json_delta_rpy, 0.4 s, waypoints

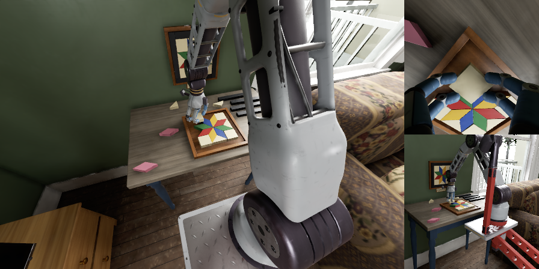R 815 35 57, 0 0 -100, 70 -72 0, 45, tips 19 -32 132, 18 29 130, -18 27 130, -18 -29 131. Camera 305 167 541, 62 -19 -76, -29 -96 0

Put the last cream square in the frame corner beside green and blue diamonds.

{"arm": {"position": {"x": 0.5, "y": 3.4, "z": -0.7}, "rotation": {"roll": 0.3, "pitch": -0.1, "yaw": 0.1}, "grip": 0.24, "thumb": {"thumb_x": -0.6, "thumb_y": 14.4, "thumb_z": -6.0}, "index": {"index_x": 0.0, "index_y": -21.4, "index_z": -9.6}, "middle": {"middle_x": 0.0, "middle_y": -19.4, "middle_z": -9.9}, "ring": {"ring_x": 0.0, "ring_y": 22.7, "ring_z": -10.8}}}
